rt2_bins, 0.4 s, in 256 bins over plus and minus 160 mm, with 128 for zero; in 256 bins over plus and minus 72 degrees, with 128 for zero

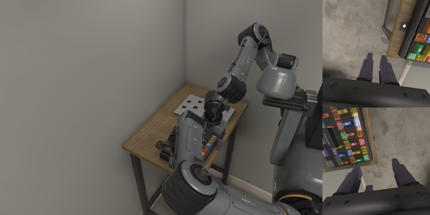R 341 -62 193, 1 0 -100, -98 21 -1, 70. L 422 65 118, -1 0 -100, -22 -98 0, 19. Base. Camera 228 615 948, 33 -70 -64, -92 -38 -7

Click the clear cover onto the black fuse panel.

0 92 161 148 128 128 128 65 128 128 128 128 128 128 204 128 128 128
